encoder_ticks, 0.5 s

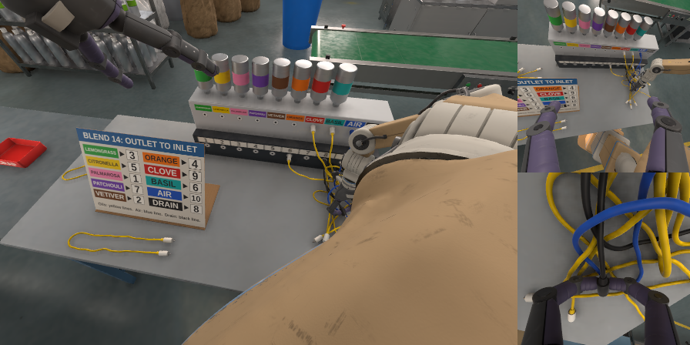R joints -16 74 -30 91 -55 -11 -154, 103 -513 14, -18 10 -98, -46 -89 0, 8, tips 0 -13 128, 0 11 128. L joints 138 -10 -105 70 -35 42 -120, 365 -166 555, 11 -57 -82, -83 -51 25, 126, tips 0 75 146, 0 -74 147. Torso joints 662. Base. Head -45 52. Camera 67 -57 704, 43 -43 -79, -71 -71 0
1869,2890,1706,3082,1426,1923,294,8,0,-13,128,0,11,128,3619,1932,854,2850,1644,2522,683,126,0,75,146,0,-74,147,662,0,0,2048,1536,2641

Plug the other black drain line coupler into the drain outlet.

1773,3008,1744,3174,1491,2006,477,0,0,2,117,0,-15,110,3619,1932,854,2850,1644,2521,683,126,0,75,146,0,-74,147,662,0,0,2048,1536,2641
